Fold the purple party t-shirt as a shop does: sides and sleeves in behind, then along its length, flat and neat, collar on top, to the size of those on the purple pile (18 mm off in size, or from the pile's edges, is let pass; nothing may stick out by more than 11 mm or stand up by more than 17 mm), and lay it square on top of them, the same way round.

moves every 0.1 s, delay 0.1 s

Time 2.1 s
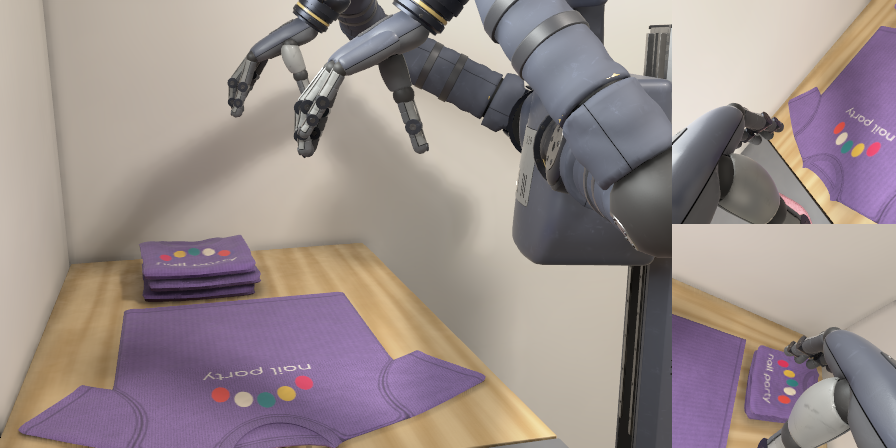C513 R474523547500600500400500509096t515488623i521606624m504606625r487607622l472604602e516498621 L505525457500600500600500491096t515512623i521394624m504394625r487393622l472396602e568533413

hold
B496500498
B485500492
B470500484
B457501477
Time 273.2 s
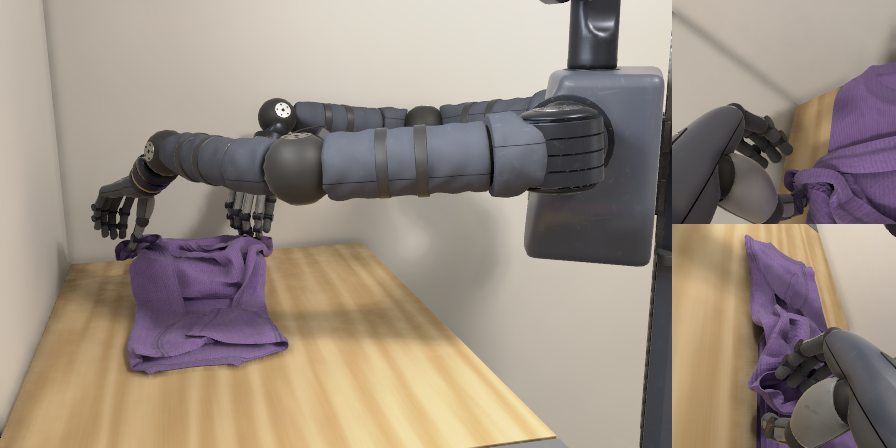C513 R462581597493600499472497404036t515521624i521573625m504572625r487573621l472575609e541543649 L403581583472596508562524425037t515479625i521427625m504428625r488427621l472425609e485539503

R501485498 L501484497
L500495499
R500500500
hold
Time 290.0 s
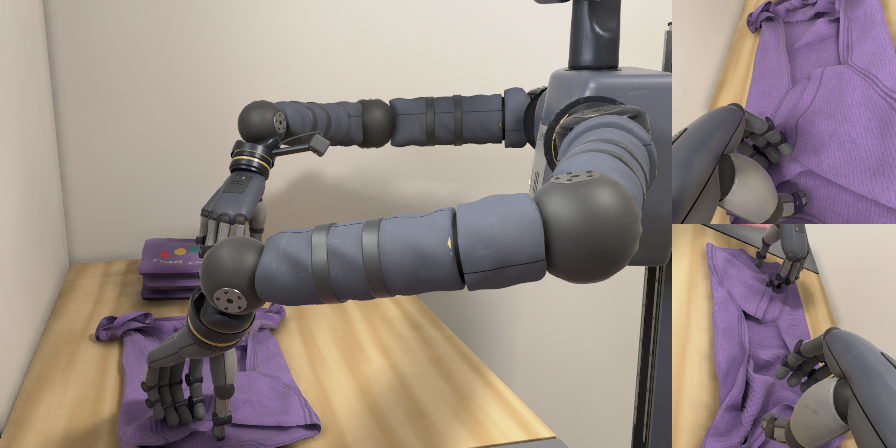C513 R463578521500600500465500406036t515521624i521572625m504572625r487573621l472575609e512536610 L460600449499600500565501424037t515479625i521428626m504426626r488427621l472425609e550538412

Li500496500
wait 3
Li500499500
hold
R498501499500501500500t500492500i500509500m500508500r500509500l501506500
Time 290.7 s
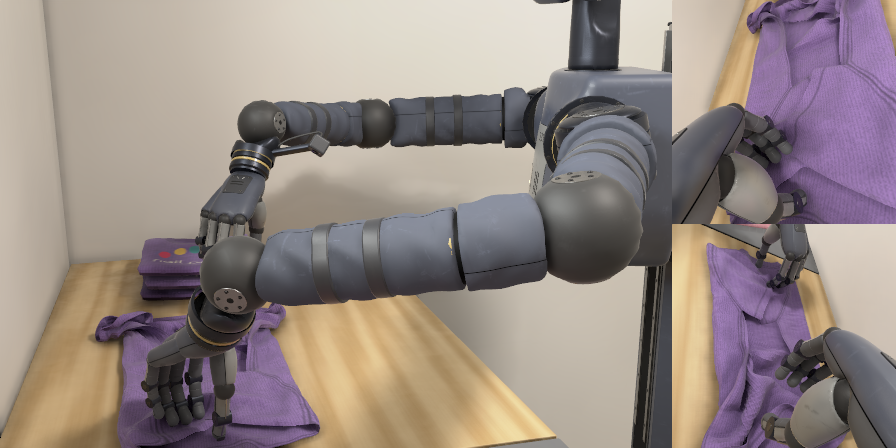C513 R463578520500600500465500406036t515521624i521572625m504572625r487573621l472575609e512536610 L460600449499600500565501424037t515479625i521426626m504427625r488427621l472425609e550538412

R494502497500503500500t500490500i500510500m500510500r500510500l500510500 Li501500500
R490504494500505500500l500508500
R486507490500507500500
R483511488500509500500
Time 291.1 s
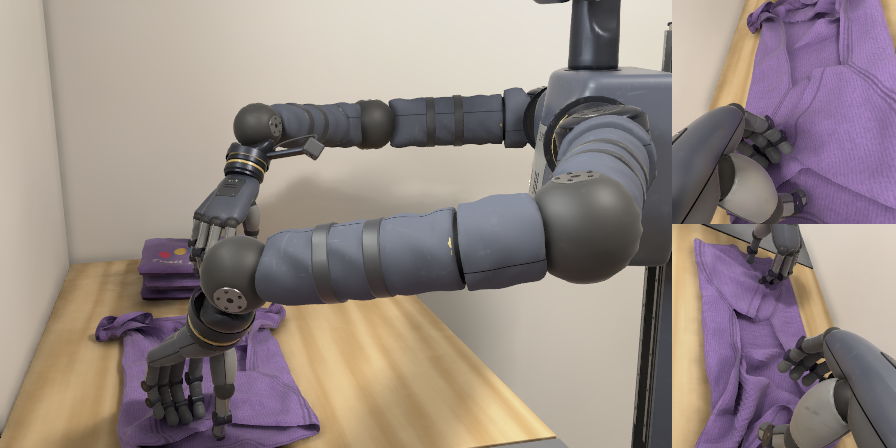C513 R460579519500600500460500408054t515512624i521581625m504582625r487582621l473585609e512536608 L460600449499600500565501424037t515479625i522426625m504427625r488427621l472425609e550538412

R481514488500511500500 L500501500
R482516490500512500500 Li499501500
R486518494500511500500
R489521497500510501500
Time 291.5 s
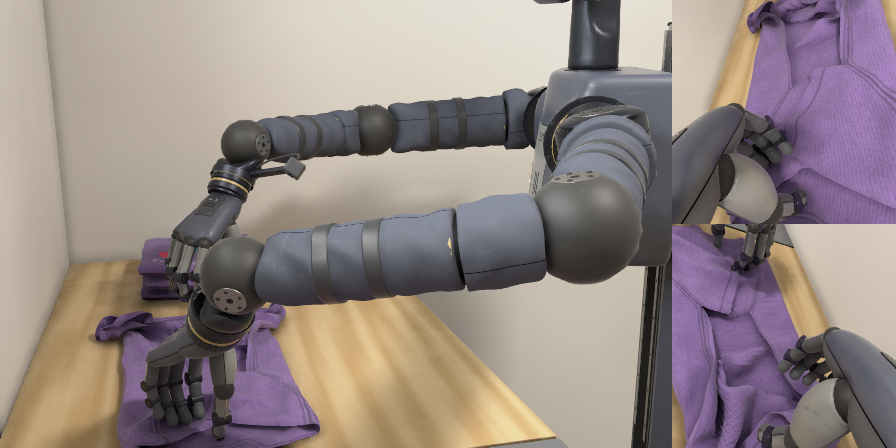C513 R453584514501600500448500415055t515512624i521582625m504582625r487582621l473585609e512538599 L460600449499600500565501424037t515479625i521427625m504427625r488427621l472425609e550538412

R492523499500507501500
R495523500500505500500 Li500501500
R496522500500504500500
R498519500e502506499
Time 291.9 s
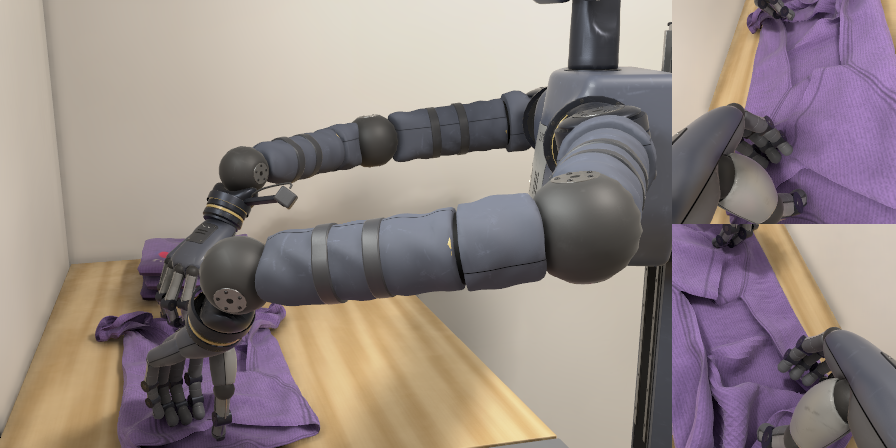C513 R450594513500600500438500421055t515512624i521582625m504582625r487582621l473585609e512542596 L460600449499600501565501424036t515479625i521427625m504427625r488427621l472425609e550538412

R499514500500502500500
R499508500
R500504500
Li500501500
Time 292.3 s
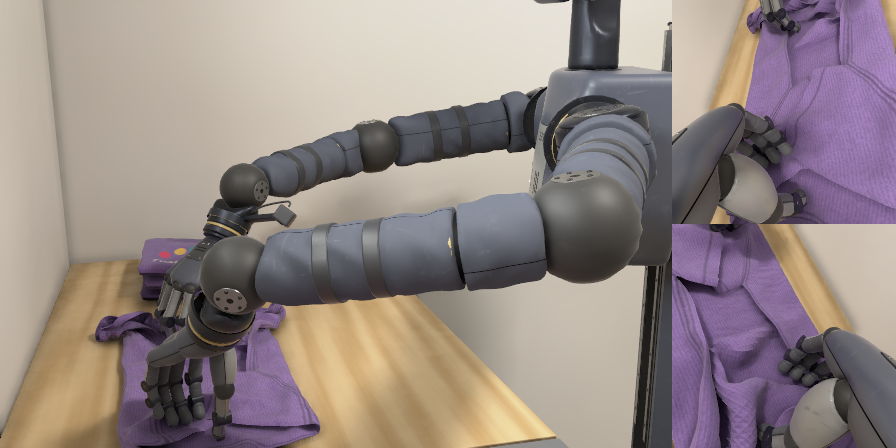C513 R449600513500600500436500423055t515512624i521582625m504582625r487582621l473585609e513545595 L460600449499600501565501424036t515479625i521427625m504427625r488427621l472425609e550538412

hold
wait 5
R500500502 Li500502500
R499500504
R498500507
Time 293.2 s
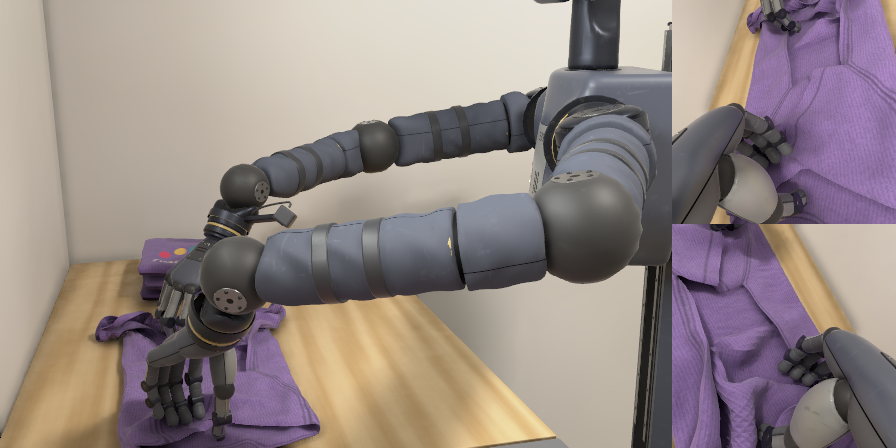C513 R449600514500600500436500423055t515512624i521582625m504582625r487582621l473585609e513545595 L460600449499600501565501424036t515479625i521428625m504427625r488427621l472425609e550538412

R498500510
R498500512
R498500513 Li501500500
R498501513
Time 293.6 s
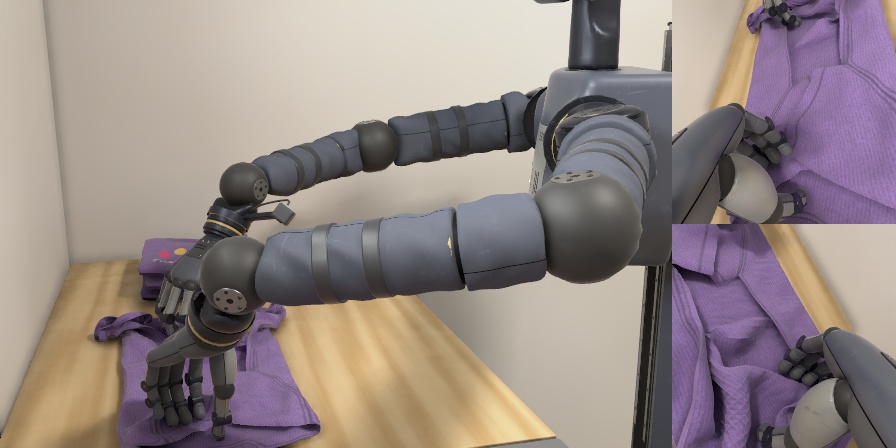C513 R448600518500600500436500423055t515512624i521582625m504582625r487582621l473585609e512545599 L460600449499600501565501424036t515479625i521428625m504427625r488427621l472425609e550538412

R497501514
R497500514
R497500514
R497500514
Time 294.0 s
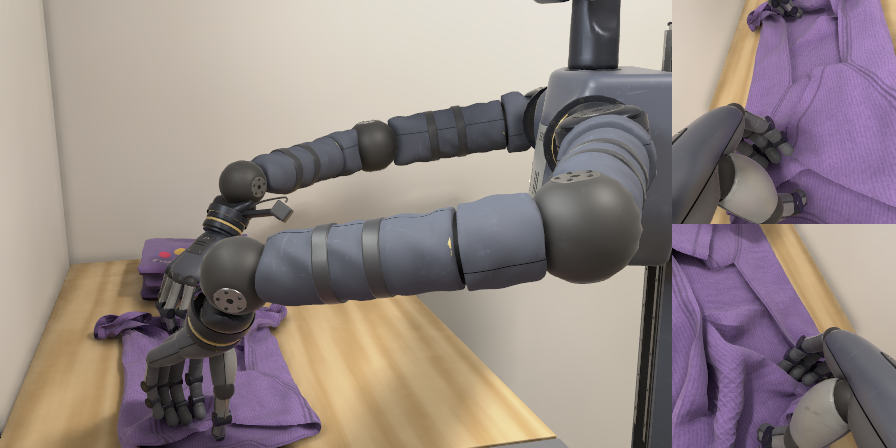C513 R447600523500600500436500423056t515512624i521582625m504582625r487582621l473585609e513546603 L460600449499600501565501424036t515479625i522428625m504427625r488427621l472425609e550538412

R497500514
R497500514 Li499500500
R498501514
R497501514e502498511
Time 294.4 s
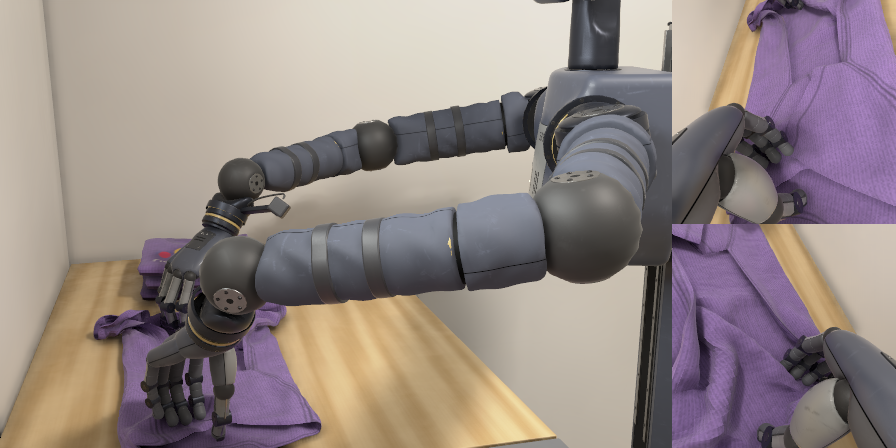C513 R446600529500600500436500423056t515512624i521582625m504582625r487582621l473585609e513546608 L460600449499600501565501424036t515479625i521428625m504427625r488427621l472425609e550538412

R497500514e501497510
R497500514
R497500514
R497500514m500500501
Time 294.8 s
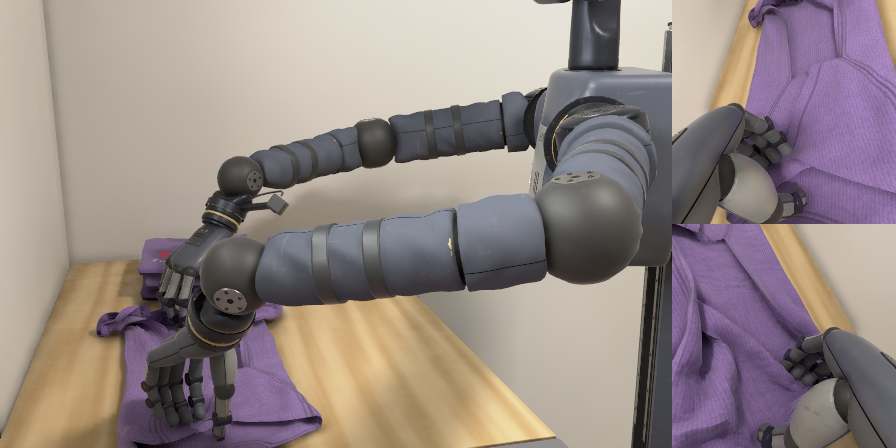C513 R445600535500600500436500423056t515512624i521582625m504582625r487582621l473585609e513546612 L460600449499600501565501424036t515479625i521428625m504427625r488427621l472425609e550538412

R497500514
R497500514
R497501514
R497501514
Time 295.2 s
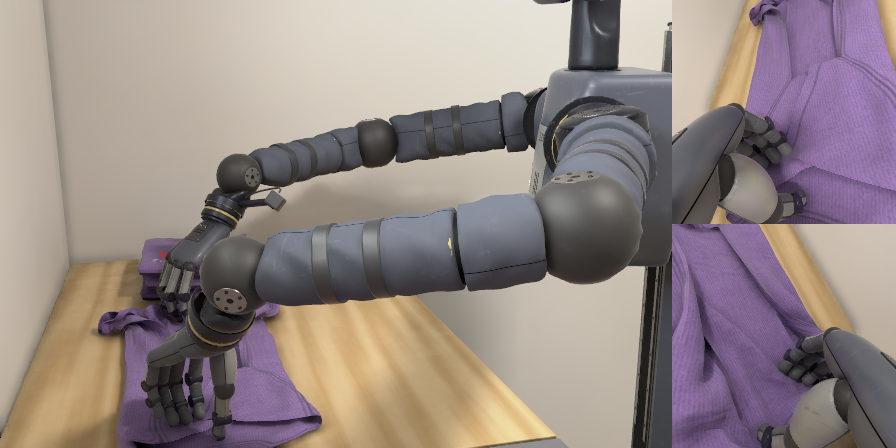C513 R443600541500600500436500423056t515512624i521582625m504583626r487582621l473585609e514546616 L460600449499600501565501424036t515479625i521428625m504427625r488427621l472425609e550538412

R497500514 Li500500499
R497500513
R498501510m500499499
R498501507
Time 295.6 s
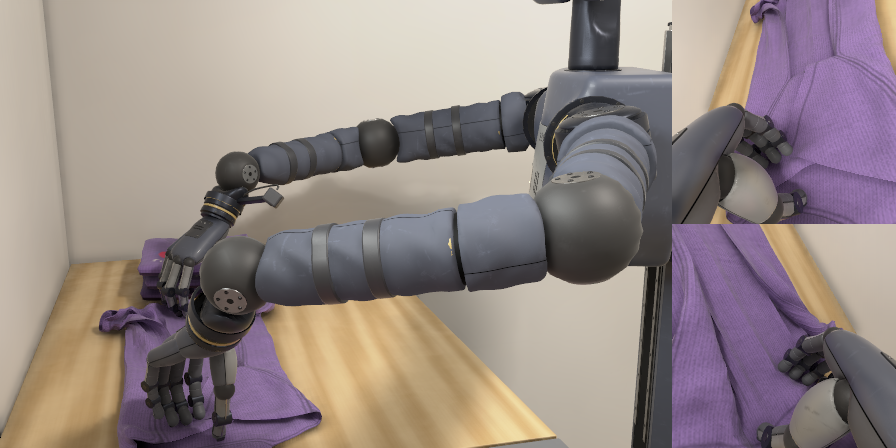C513 R442600547500600500436500423056t516512624i521582625m504583626r487583621l473585609e515547619 L460600449499600501565501424036t515479625i521428625m504427625r488427621l472425609e550538412

R499500505
R499500503 Li501500501
Lm500501500
hold
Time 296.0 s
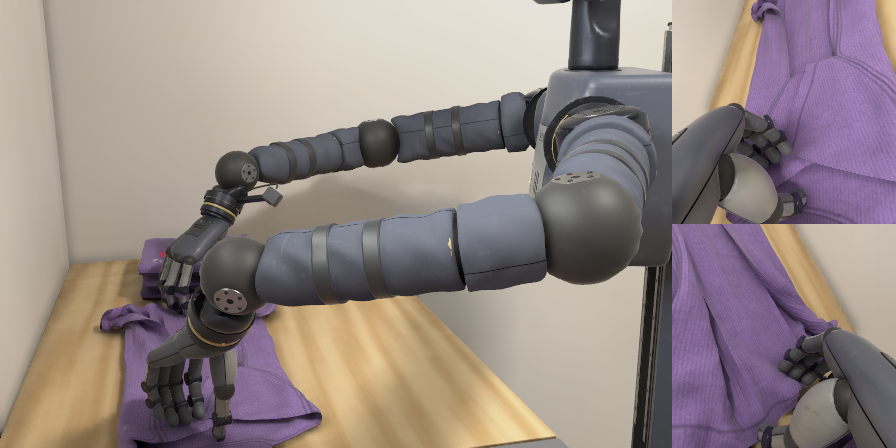C513 R442600549500600500436500423056t515512624i521582625m504583625r487583621l473585609e515547621 L460600449499600500565501424036t515479625i521427625m504427625r488427621l472425609e550538412

hold
Rr500500501 Li500501500
R500500501m500499500
R501496502m500499501 Li499501500
R502492503r500500499 Lm500500499
R503486503
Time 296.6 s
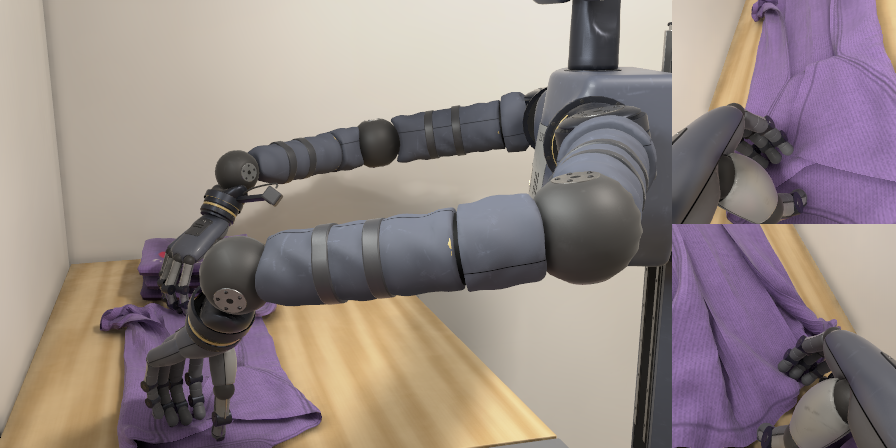C513 R442600549500600500436500423056t515512624i521582625m504583625r487583622l473585609e515546621 L460600449499600501565501424036t515479625i522427625m504428625r488427621l472425609e550538412

R506482503499501500500e502488511
R508479505 Lm500500501
R511480505
R514482505500501500500
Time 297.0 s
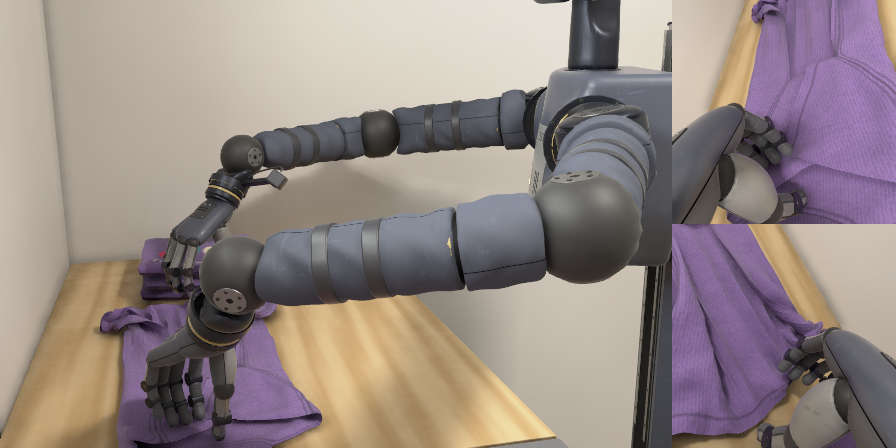C513 R444592551500600499435499424055t515512624i521582625m504582626r487583621l473585609e516542626 L460600449499600501565501424036t515479625i521428625m504428625r488427621l472425609e550538412

R516483504
R519484504500501500500
R522485503500502500500
R525487502 Lm500499500
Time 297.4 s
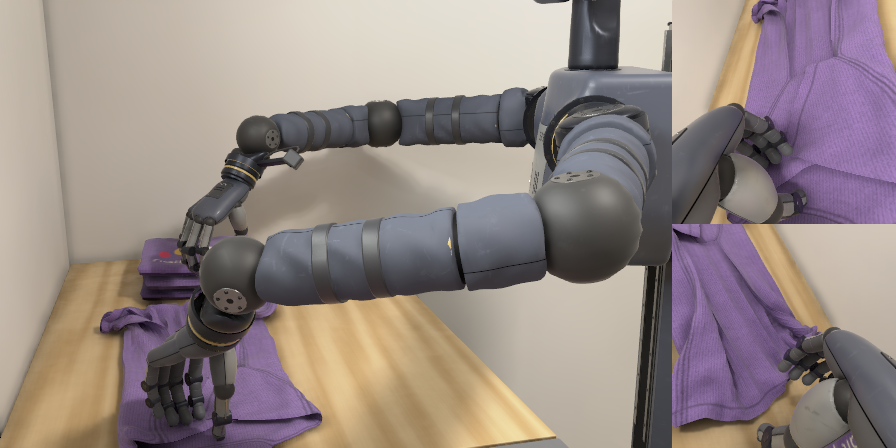C513 R451585553499600499434499425055t515512624i521582625m504582626r487583621l473585609e518538633 L460600449499600501565501424036t515479625i521428625m504428626r488427621l472425609e550538412

R526489502500501499500e508488517
R525492502500501499500
R523494501500502500500
R518497500
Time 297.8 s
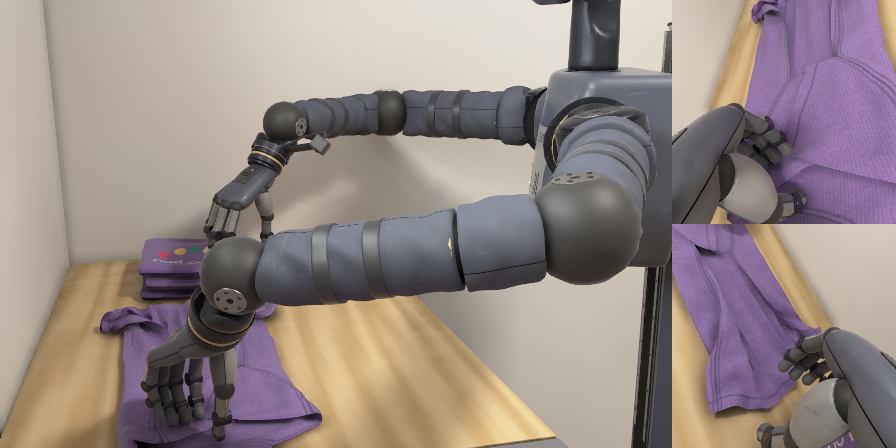C513 R462580554500600499433499426055t515512624i521582625m504582626r487583621l473585609e522534640 L460600449499600501565501424036t515479625i521428625m504427625r488427621l472425609e550538412

R512499500
R506500500
hold
hold
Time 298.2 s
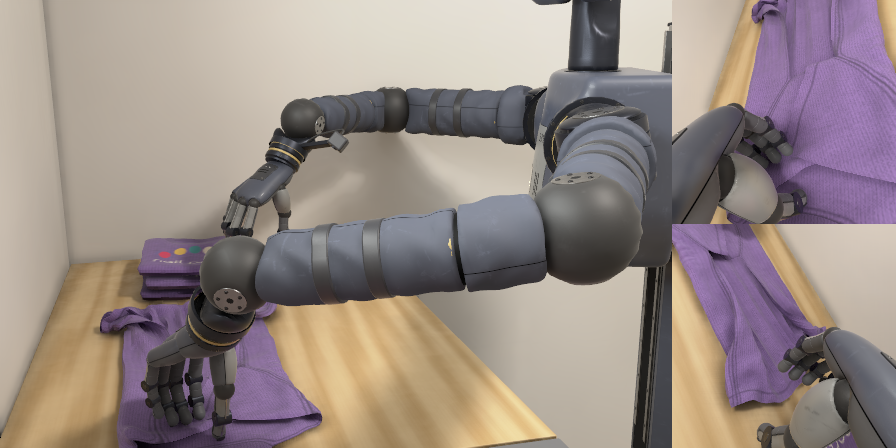C513 R467579555499600499432499427055t515512624i521582625m504582626r487583621l473585609e523533643 L460600449499600501565501424036t515479625i521428625m504427626r488427621l472425609e550538412

hold
L500496500500499500500i501501500
L499492500500497500500
L499486501499495500500
L500482502499493499500i500499500
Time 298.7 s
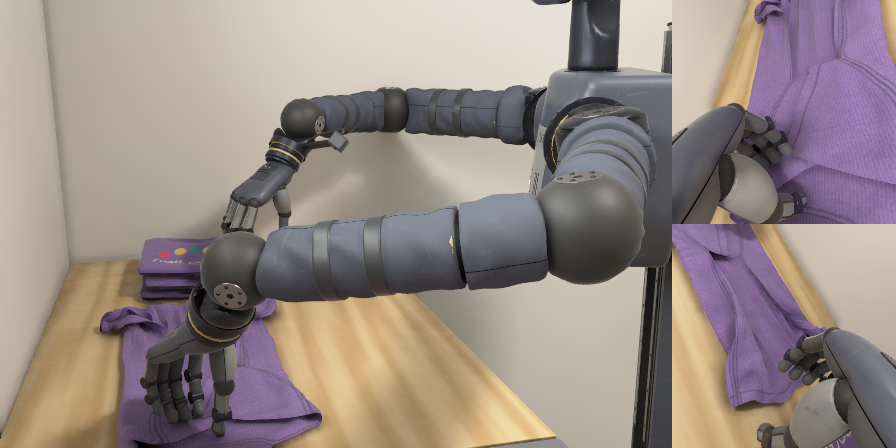C513 R467579554499600499432499427055t515512624i521582625m504582626r487583621l473585609e523533643 L460599449499600501566501425036t515479625i522428625m504427626r488427621l472425609e550538412

L500481502500491499500i499499500
L500484503500489500500
L500487503500488500500
L500489504500487500500
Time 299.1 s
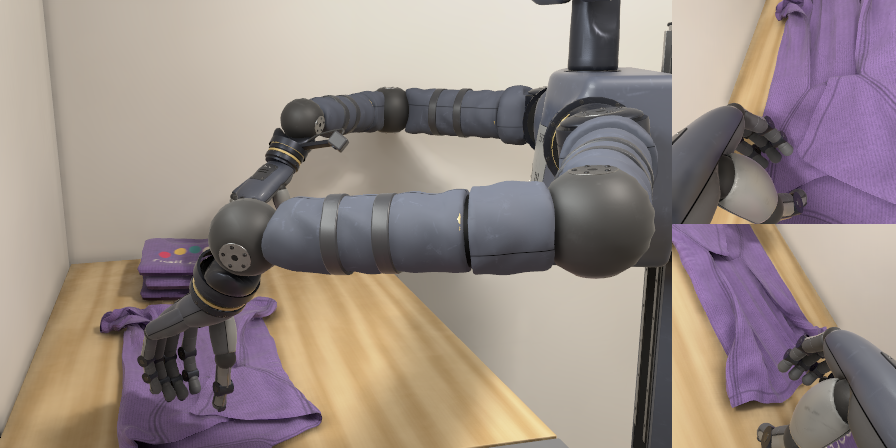C513 R467579554499600499432499427055t515512624i521582625m504582626r487583621l473585609e523533643 L460591450500600500575500434036t515479625i521428625m504427626r488427621l472425609e552536411

L501490506500486500500
L501491507500486500500
L501492507500486500500
L501494508500486500500
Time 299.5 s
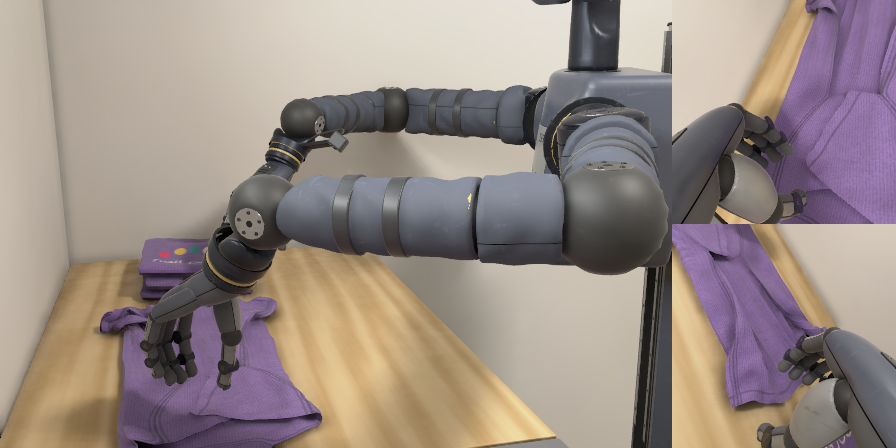C513 R467579554499600499432499427055t515512624i521582625m504582626r487583621l473585609e523533643 L460587451500600500586500449036t515479625i521428625m504427626r488427621l472425609e554535410

L502495509500486500500
L502496510500486500500
L501497509500487500500
L501498508500489500500
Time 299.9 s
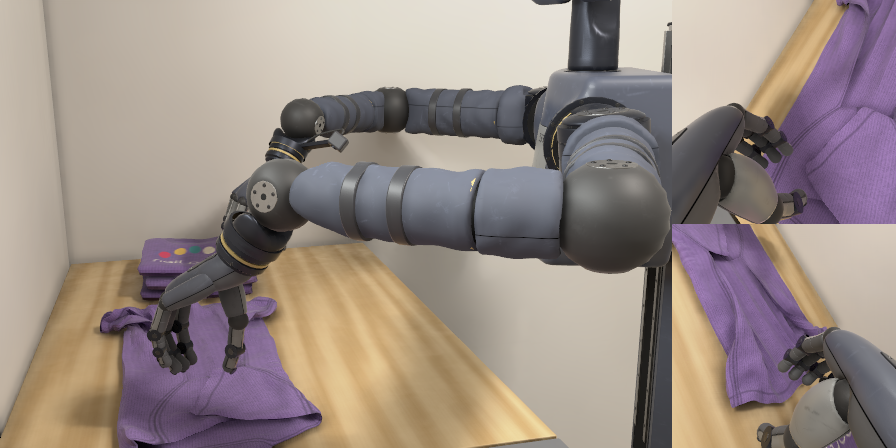C513 R467579554499600499432499427055t515512624i521582625m504582626r487583621l473585609e523533643 L461585455500600500595500470036t515479625i521428625m504427626r488427621l472425609e554535410

L501499506500492500500
L501500504500495500500
hold
L501500501
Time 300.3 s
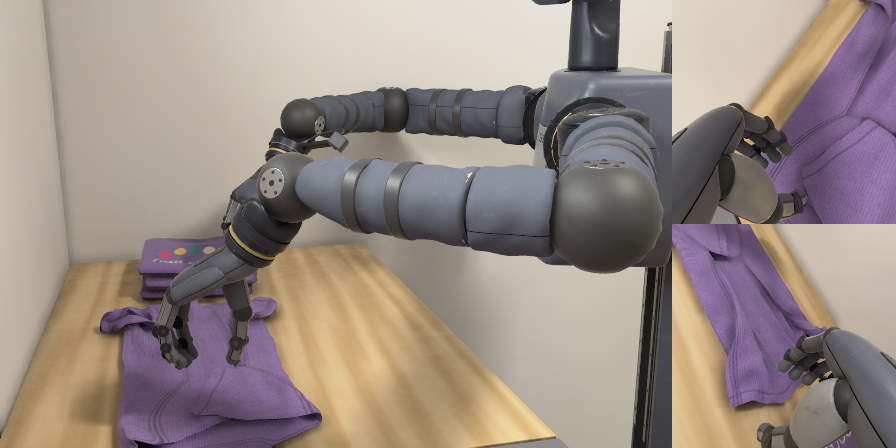C513 R467579554499600499432499427055t515512624i521582625m504582626r487583621l473585609e523533643 L461584458500600500598500483036t515479625i521428625m504427626r488427621l472425609e553535411

hold
hold
L504500500
L509501501
L515502502
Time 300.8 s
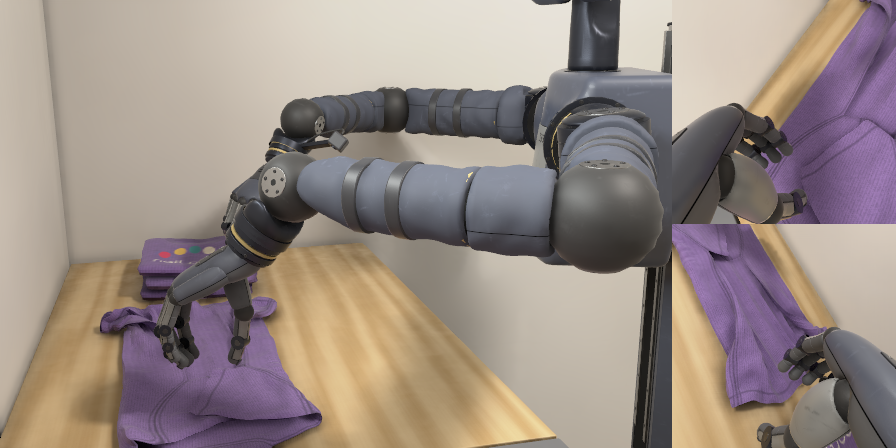C513 R467579554499600499432499427055t515512624i521582625m504582626r487583621l473585609e523533643 L462584458500600500598500483036t515479625i521428625m504427626r488427621l472425609e554535410

L519504502
L521506502
L520509502500500499500
L517511502
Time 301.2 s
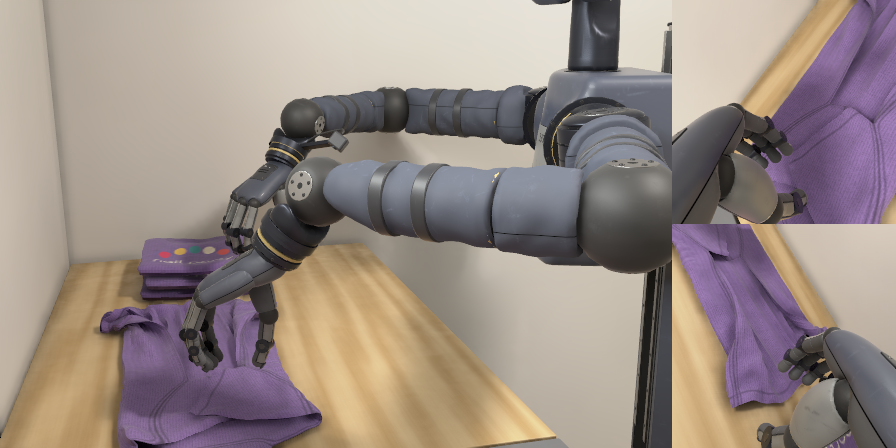C513 R467579554499600499432499427055t515512624i521582625m504582626r487583621l473585609e523533643 L468585459500600500599500483036t515479625i521428625m504427626r488427621l472425609e560535409

L514513501
L510515501
L507516501
L504518500
